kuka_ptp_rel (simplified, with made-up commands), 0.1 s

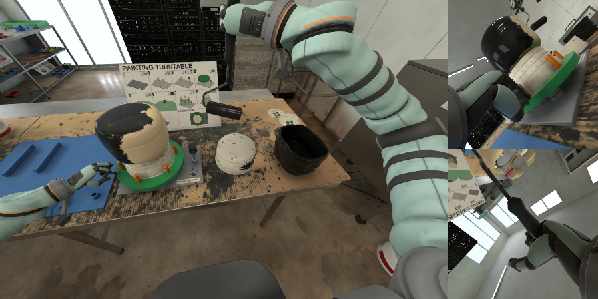R joints 75 62 -29 119 54 -47 -26, 555 -106 1323, 99 5 9, -6 99 9, 9, tips 13 12 105, 16 34 55, 5 33 55. L joints 13 70 -21 100 -27 34 72, 494 286 918, 46 -55 -70, -45 54 -71, 0, tips 18 -37 67, 15 -41 105, 5 -36 62. Torso joints 238. Base. Head -11 40. Camera 143 -16 1362, 66 -14 -74, -19 -98 3

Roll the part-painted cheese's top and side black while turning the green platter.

R: PTP_REL {A1 2.14, A2 -3.92, A3 -1.59, A4 0.42, A5 0.43, A6 0.75, A7 -1.65}
R: GRIP(12.2)
L: PTP_REL {A1 -0.01, A2 -0.06, A3 -0.03, A4 -0.09, A5 -0.02, A6 0.07, A7 -0.07}
